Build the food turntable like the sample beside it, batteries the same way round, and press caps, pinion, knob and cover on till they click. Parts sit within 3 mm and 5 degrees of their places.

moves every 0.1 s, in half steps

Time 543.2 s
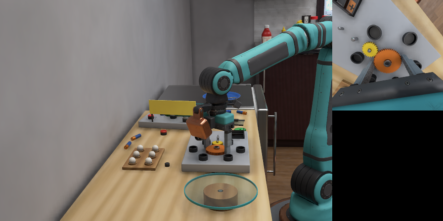C516 R533625553500600500568500427078

R514460529500498500500
R526456551
R540464581500496500500
R554478609500494500500
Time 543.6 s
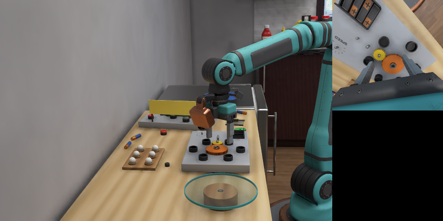C516 R536619560500600500569500427078

R564490630500492500497
R572498644501492501500
R574498652501492501493
R577500655503492500500
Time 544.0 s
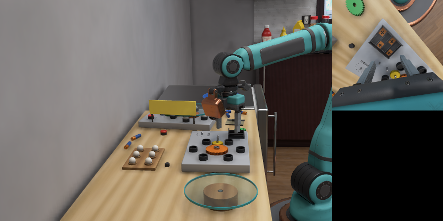C516 R547618582499600499572500431068

R574504651503492500491
R571512645503492500500
R564522631503492500497
R555530612
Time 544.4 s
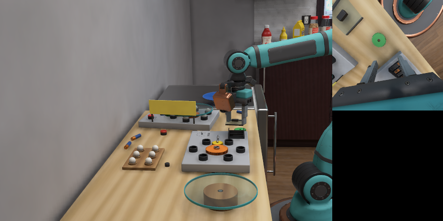C516 R560620608499600499575500434056

R543534588504494499500
R528530560
R517522535
R509512516
